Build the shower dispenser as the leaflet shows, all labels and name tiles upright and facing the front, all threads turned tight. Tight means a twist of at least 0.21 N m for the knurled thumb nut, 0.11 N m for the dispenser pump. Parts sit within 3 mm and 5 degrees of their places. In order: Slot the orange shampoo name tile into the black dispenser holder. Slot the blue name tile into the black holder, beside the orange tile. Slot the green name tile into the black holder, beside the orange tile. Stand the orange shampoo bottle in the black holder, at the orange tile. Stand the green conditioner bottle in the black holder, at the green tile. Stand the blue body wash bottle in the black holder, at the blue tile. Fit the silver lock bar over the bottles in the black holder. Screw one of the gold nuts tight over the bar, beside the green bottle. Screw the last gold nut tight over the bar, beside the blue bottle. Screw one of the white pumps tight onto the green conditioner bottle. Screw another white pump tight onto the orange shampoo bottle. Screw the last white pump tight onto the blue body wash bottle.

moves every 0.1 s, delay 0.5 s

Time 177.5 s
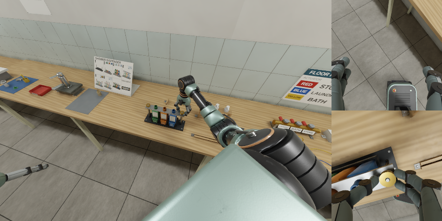C547 R528657392500600500589500455027t500477644i512521646m488522647e564612322 L374619280480591537582495556126t500575645i512426647m488426647e402619201 E465547

Rt500504500m500495500
R500499498t500504500
Rt500501500i500500501m500499500
Rt500510497i500493498m500493498
Rt500519491i500485494m500485494
R500499499500502500500t500526487i500479491m500480491
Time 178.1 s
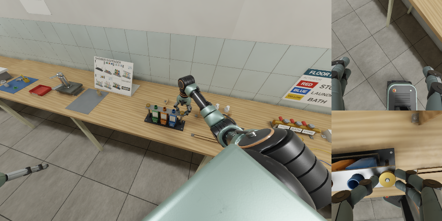C547 R528657392500600500594500466024t500478646i512520646m488520647e564612322 L374619280480591537582495556126t500575645i512426647m488426647e402619201 E465547

R500499499500514500500m500481492
R500498499501526500500t500525488i500480492m500481492
R501498499501532500500m500481493
R500498498500531501500
R499498497500520501500
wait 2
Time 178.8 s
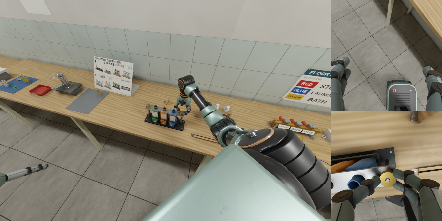C547 R528657392500600500585500448020t500481645i512518646m488518646e563612322 L374619280480591537582495556126t500575645i512426647m488426647e402619201 E465547

R499499498500501500500t500519492i500486495m500484494
Rt500507498i500495499m500494499
Rt500499500i500501500m500501500
R499497498500499500500t500498500i500502500m500502500
R501486499500495500500t500497500i500503500m500503500
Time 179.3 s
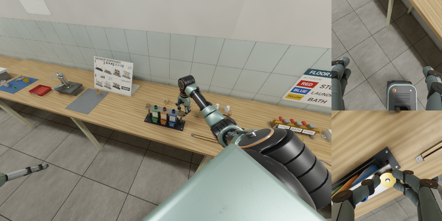C547 R528657392500600500567500426019t500481645i512517646m488518646e564612322 L374619280480591537582495556126t500575645i512426647m488426647e402619201 E465547

R504475500500489500500t500497500i500503500m500504500
R509473502500474500500t500493500i500509500m500508500
R513478504500459500500t500493500
R516481505500452501500
R518484506500450500500
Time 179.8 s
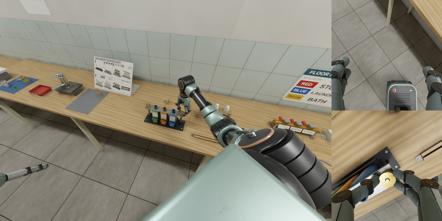C547 R528655393500600500569500428025t500478645i512520646m488521647e564612323 L374619280480591537582495556126t500575645i512426647m488426647e402619201 E465547

R519489506500451500500
R521492507500450500500m500501500
R523495507500450500500
R524498507500450500500t500499500
R525499508500450500500
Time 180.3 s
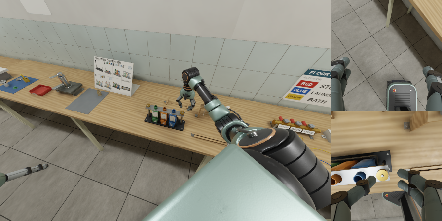C547 R534644395500600500598500483040t500471645i512528647m488528647e570606326 L374619280480591537582495556126t500575645i512426647m488426647e402619201 E465547

R524499508501450500500
R524499508501450500500
R524499508500450500500
R523499508500451500500
R524499508501450500500
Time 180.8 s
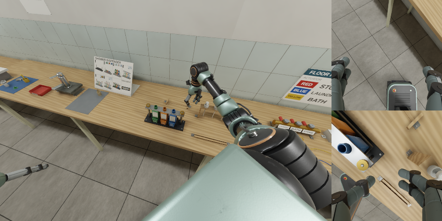C547 R547641400500600500566501575042t500470645i512529647m488529647e577600328 L374619280480591537582495556126t500575645i512426647m488426647e401619201 E465547

R524499507501451500500
R523499507500451499500
R522501507500451499500
R521503507501452500500
R521506507501452500500
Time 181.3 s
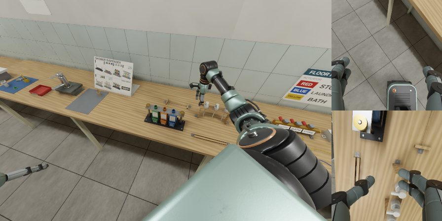C547 R559642405499600500488500599042t500470645i512529647m488529647e582595329 L374619280480591537582495556126t500575645i512426647m488426647e401619201 E465547

R519508506500455500500
R512505503500470500500
R504501500
hold
hold
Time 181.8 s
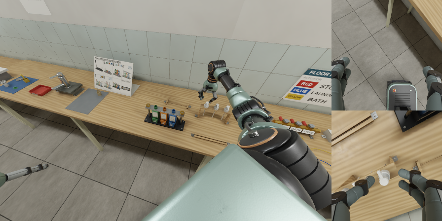C547 R572643409499600500414499552042t500470645i512529647m488529647e583592331 L374619280480591537582495556126t500575645i512426647m488426647e402619201 E465547

hold
hold
hold
hold
hold
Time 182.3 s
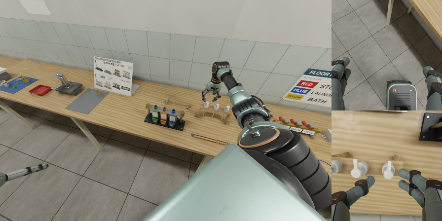C547 R576645411499600500402499519042t500470645i512529647m488529647e582591331 L374619280480591537582495556126t500575645i512426647m488426647e401619201 E465547

R499507500500501499500
R498517501500502499500
R498520501
R500520500
R500519499
R500517498
R500510498
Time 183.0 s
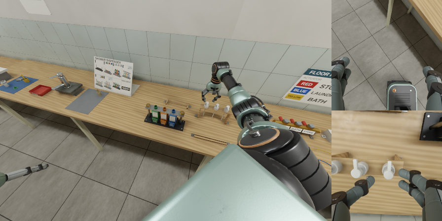C547 R575648412500600500402500520042t500470645i512529647m488529647e579592332 L374619280480591537582495556126t500575645i512426647m488426647e401619201 E465547

hold
hold
hold
Rt500504500i500495500m500495500
hold
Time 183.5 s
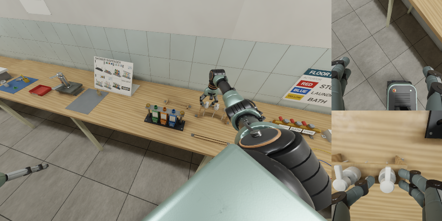C547 R575659412500600500402500521042t500470645i512529647m488529647e576595332 L374619280480591537582495556126t500575645i512426647m488426647e401619201 E465547

Rt500504500i500495500m500495500
Rt500504500i500495500m500495500
Rt500504500i500495500m500495500
Rt500504500i500495500m500495500
Rt500504500i500495500m500495500
Rt500499500i500495500m500495500
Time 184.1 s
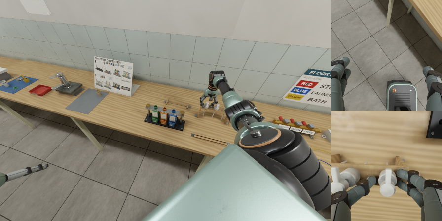C547 R575659412500600500402500521033t500474645i512524646m488524647e576595332 L374619280480591537582495556126t500575645i512426647m488426647e401619201 E465547

R500497499t500503499i500497499m500497499
R500493499t500512496i500492497m500492497
R500479498t500521492i500487495m500487495
R500465498t500522491i500486494m500485494
R501454498t500521492i500485494m500484494
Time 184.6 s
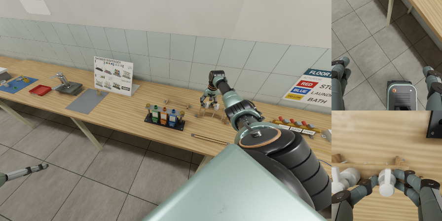C547 R575659412500600500402500521026t500476645i512519647m488520647e576595332 L374619280480591537582495556126t500575645i512426647m488426647e401619201 E465547

R500450498i500484494
R498449498
R493450498
R480455497
R466460496
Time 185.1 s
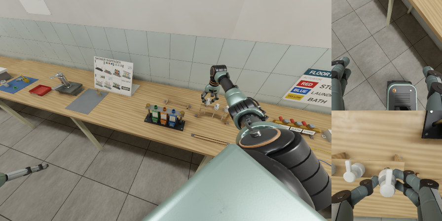C547 R575646412500600500402500521022t500479644i512518646m488518646e580591332 L374619280480591537582495556126t500575645i512426647m488426647e401619201 E465547

R455469495504500501500
R449478494507499502500
R448488493507499503500
R446495494507500504500
R445499494506500504500
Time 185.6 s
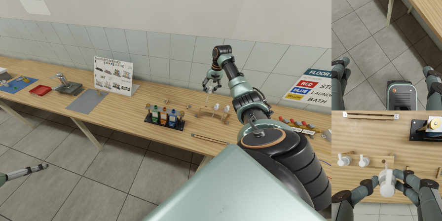C547 R564619411500600501402500521022t500479645i512518646m488518646e578586336 L374619280480591537582495556126t500575645i512426647m488426647e401619201 E465547

R444499494506499503500
R444499495505499503500
R444499495504499503500
R445499495503499503500
R445500494502500502500
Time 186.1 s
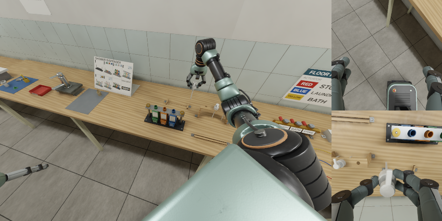C547 R538615409495599513402493520022t500479645i512518646m488518646e568593336 L374619280480591537582495556126t500575645i512426647m488426647e401619201 E465547

R447502495499500500500
R449506496495500498500
R459508498490499495500
R472509499486499493500
R478510498489500495500
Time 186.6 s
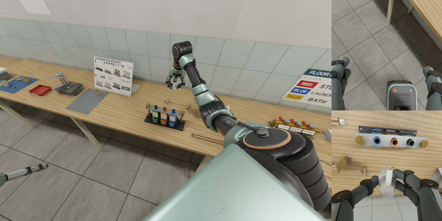C547 R505615407491598519402487518022t500479645i512518646m488518646e545600336 L374619280480591537582495556126t500575645i512426647m488426647e402619201 E465547

R479511497495500497500
R486507497
R494502498
hold
hold
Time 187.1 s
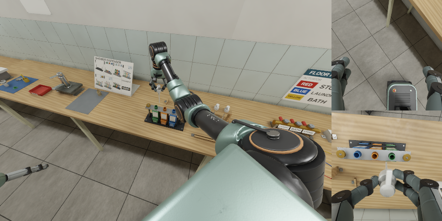C547 R486621406500600501402500518022t500479645i512518646m488518646e522588338 L374619280480591537582495556126t500575645i512426647m488426647e402619201 E465547

hold
hold
R502499499
R503499500
hold
hold
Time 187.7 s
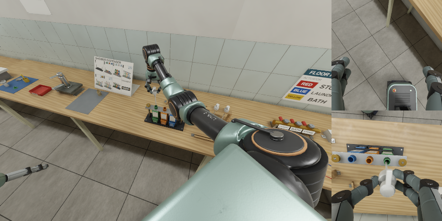C547 R483622406500600501402500518022t500479645i512518646m488518646e518587337 L374619280480591537582495556126t500575645i512426647m488426647e402619201 E465547

hold
R500504499500498501500
R500508499501495502500
R500510498
R501511498
R501517499
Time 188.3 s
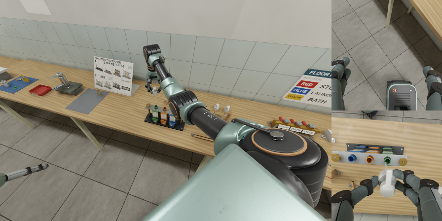C547 R484622406500600501402500518022t500479645i512518646m488518646e518586337 L374619280480591537582495556126t500575645i512426647m488426647e402619201 E465547

R501525499
R501529499
R500530499
R501530498
R501529498
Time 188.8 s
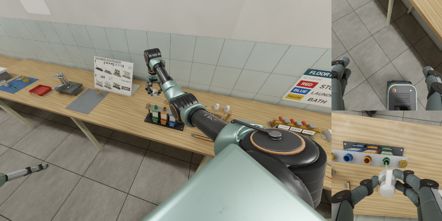C547 R483629406498600501401498514022t500479645i512518646m488518646e519590336 L374619280480591537582495556126t500575645i512426647m488426647e402619201 E465547

R501527499
R501525499
R501518498
R501511498
hold
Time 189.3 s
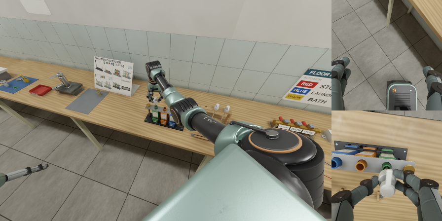C547 R483646406499600501401498514022t500479645i512518646m488518646e520594334 L374619280480591537582495556126t500575645i512426647m488426647e402619201 E465547

R501500499
hold
hold
R501500499500524500500
R500500498500548500500
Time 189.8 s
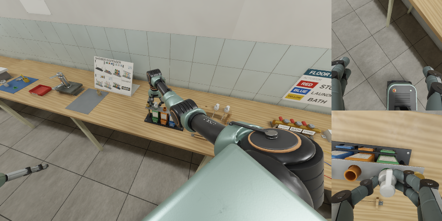C547 R483654406498600501401498514022t500479645i512518646m488518646e520594334 L374619280480591537582495556126t500575645i512426647m488426647e402619201 E465547

R500500498500557500500
R500500499500558500500
R500500499500558500500
R500501499500557500500
R501501499500557500500
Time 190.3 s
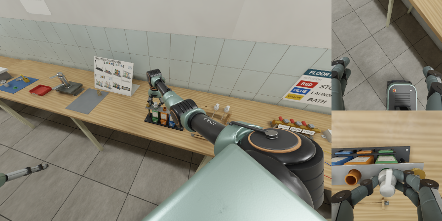C547 R483655407499600502411498546022t500479645i512518646m488518646e519594334 L374619280480591537582495556126t500575645i512426647m488426647e402619201 E465547

R501500499500558500500
R501500499500558500500
R501501500500558500500
R501501500501557500500
R501500500501557500500
